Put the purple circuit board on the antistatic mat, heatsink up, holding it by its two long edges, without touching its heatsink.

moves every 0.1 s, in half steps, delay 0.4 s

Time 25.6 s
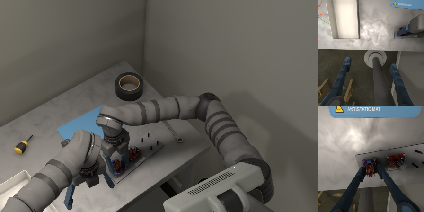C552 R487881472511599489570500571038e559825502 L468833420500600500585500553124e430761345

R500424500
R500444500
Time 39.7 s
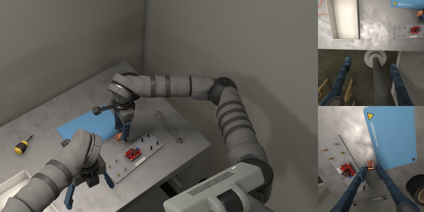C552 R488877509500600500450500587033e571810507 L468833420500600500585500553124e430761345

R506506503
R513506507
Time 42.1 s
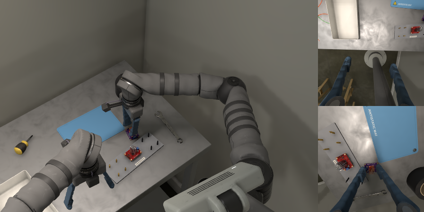C552 R494877513500600500453500588050e578809508 L468833420500600500585500553124e430761345

R506494499501600490500
R506494499499602490500
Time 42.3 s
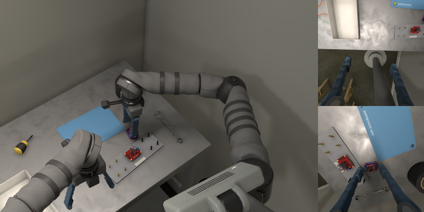C552 R495876513501600500467500594053e577809508 L468833420500600500585500553124e430761345

R506496499497602490500
R506496497495602491500
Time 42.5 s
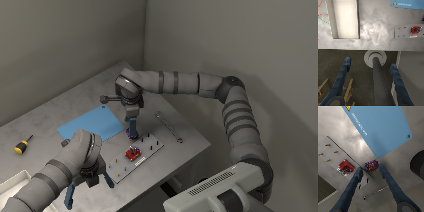C552 R495875513504600500492501600053e575810508 L468833420500600500585500553124e430761345

R506496497493602491500
R506498497493598493500
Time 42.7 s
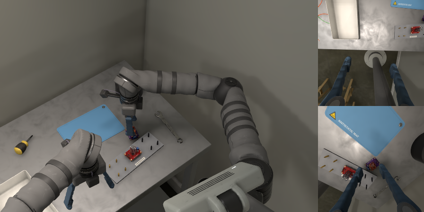C552 R496874513506600498520500598053e574811507 L468833420500600500585500553124e430761345

R506500497493582495500
R504498500496562496500
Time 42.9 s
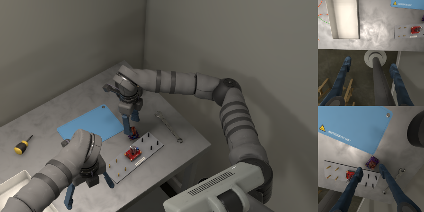C552 R496874513508600495547500588053e574812507 L468833420500600500585500553124e430761345

R504500500498538496500
hold
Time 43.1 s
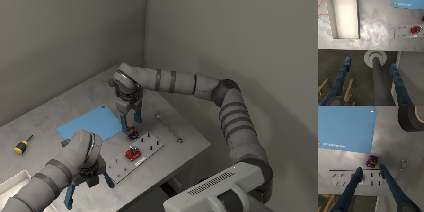C552 R497873513508599490574500567053e574814507 L468833420500600500585500553124e430761345

hold
R500500500500502500500
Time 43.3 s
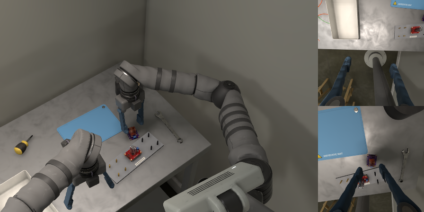C552 R497873513507599488584501554053e574815507 L468833420500600500585500553124e430761345

hold
hold
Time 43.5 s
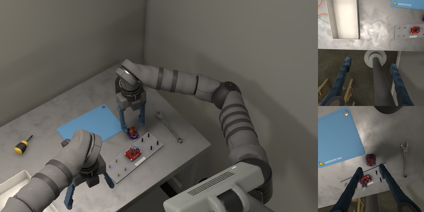C552 R497873513507599486590500544053e575815507 L468833420500600500585500553124e430761345

hold
R502512500
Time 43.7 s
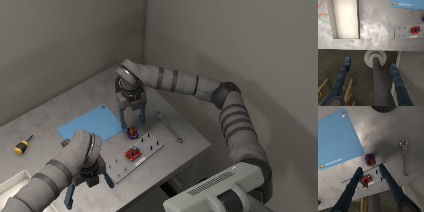C552 R497873513507599486590500543053e575815507 L468833420500600500585500553124e430761345

R502526500
R502540500
R500548500
R500548500
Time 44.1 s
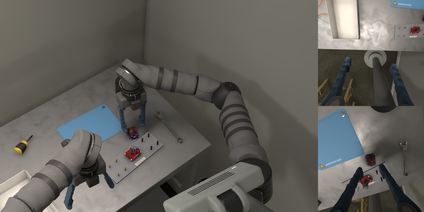C552 R497873513507599486590500543053e575816507 L468833420500600500585500553124e430761345

R500546500500502500500e501532494
R500538500
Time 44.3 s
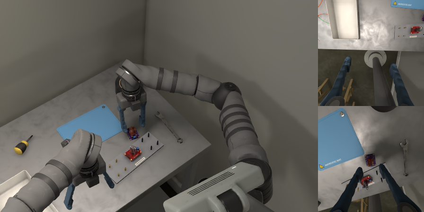C552 R497876513507599486590500543053e575817506 L468833420500600500585500553124e430761345

R500530500
R500520500
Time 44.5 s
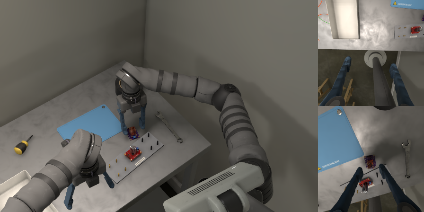C552 R497880513507599486590500543053e575819506 L468833420500600500585500553124e430761345

R500514500
hold
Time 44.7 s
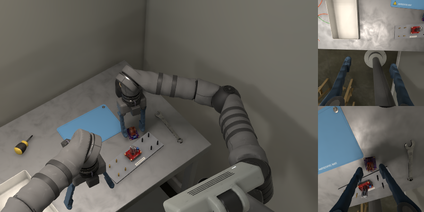C552 R497883513507599486591500542053e575821505 L468833420500600500585500553124e430761345

R500506500
hold
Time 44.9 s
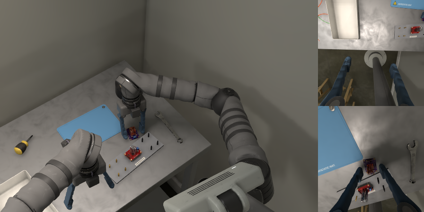C552 R497885513507599486591500542053e575823505 L468833420500600500585500553124e430761345

hold
R500504500500500500490
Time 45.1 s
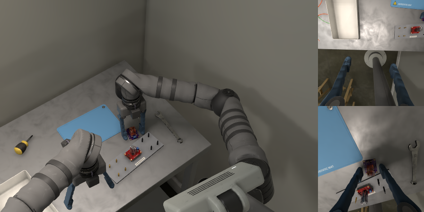C552 R497886513507599486591500542053e575823505 L468833420500600500585500553124e430761345

R500504500500500500490
R500504500500500500490
hold
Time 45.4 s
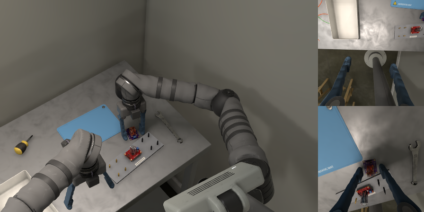C552 R497887513507599486591500542053e575823505 L468833420500600500585500553124e430761345

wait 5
R500502500500500500490
R500502500500500500490
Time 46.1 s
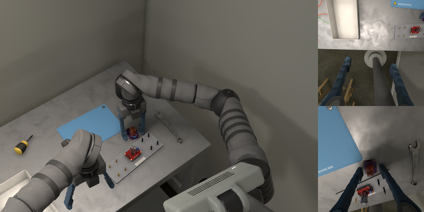C552 R497887513507599486591500542046e575823505 L468833420500600500585500553124e430761345

R500502500500500500493
hold
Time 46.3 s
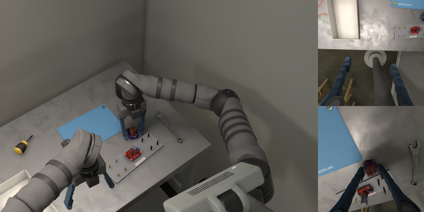C552 R497887513507599486591500542039e575823505 L468833420500600500585500553124e430761345

hold
hold
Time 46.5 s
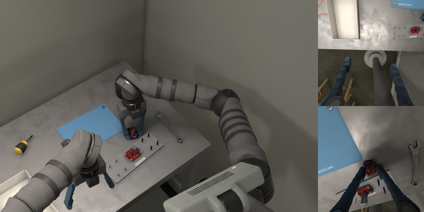C552 R497887513507599486591500542036e575823505 L468833420500600500585500553124e430761345

hold
R500494500
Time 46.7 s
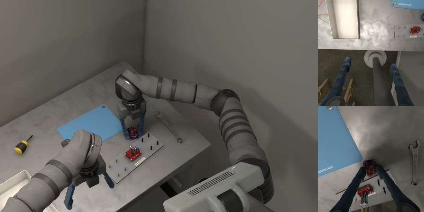C552 R497887513507599486591500542036e575823505 L468833420500600500585500553124e430761345

R500486500
R500470500
R500458500
R500464500
hold
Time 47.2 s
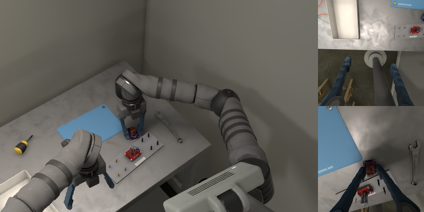C552 R497886513507599486591500542036e575823505 L468833420500600500585500553124e430761345

R500492500
hold
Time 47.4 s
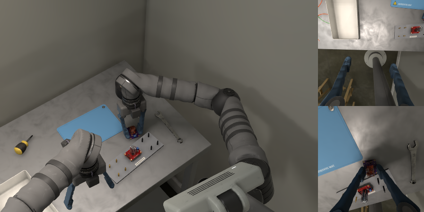C552 R497882513507599486591500542036e575821505 L468833420500600500585500553124e430761345

hold
hold
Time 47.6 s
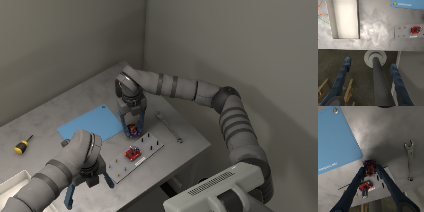C552 R497881513507599486591500542036e575820506 L468833420500600500585500553124e430761345

R484498502
R466496504
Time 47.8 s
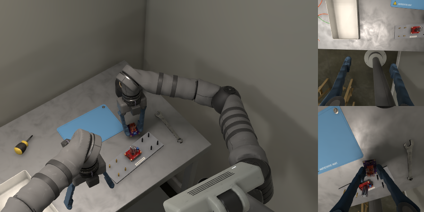C552 R497880513507599486591500542036e575820506 L468833420500600500585500553124e430761345

R442494506
R426492508
R409492510
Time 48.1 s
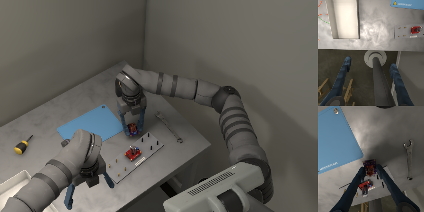C552 R497880513507599486591500542036e575820506 L468833420500600500585500553124e430761345

R397492512
R391494512
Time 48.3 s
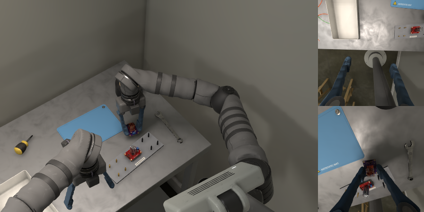C552 R493880513507599486591500542036e571819505 L468833420500600500585500553124e430761345

R395498512
R411510510
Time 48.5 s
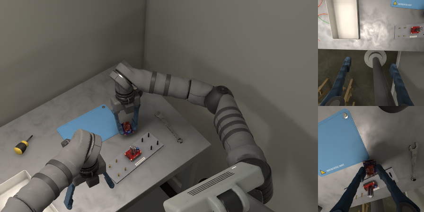C552 R487879514507599485591500542036e563819504 L468833420500600500585500553124e430761345

R429520510
R455530507
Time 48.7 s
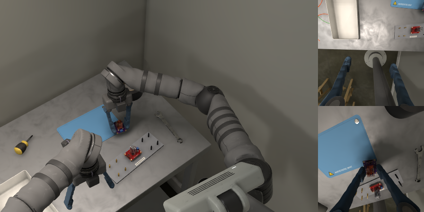C552 R478879515507599485591500542036e554817502 L468833420500600500585500553124e430761345

R474532505
R488528501
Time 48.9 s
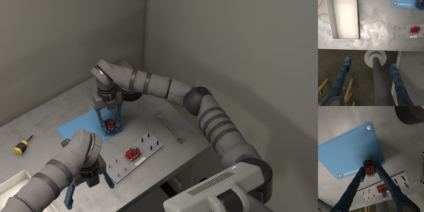C552 R472879516507599485591500542036e544816498 L468833420500600500585500553124e430761345

R496522500
R498516500
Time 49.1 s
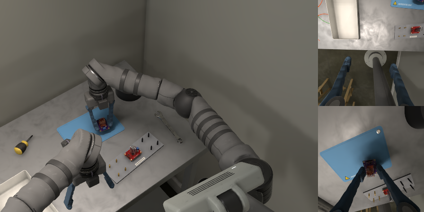C552 R466881517507599485591500542036e538816495 L468833420500600500585500553124e430761345

R500512500
R500508500
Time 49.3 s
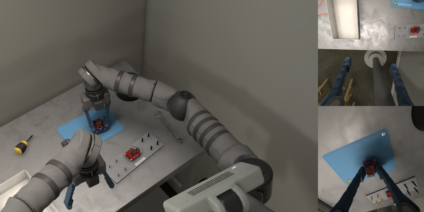C552 R464883517507599486591500542036e537817494 L468833420500600500585500553124e430761345

hold
hold
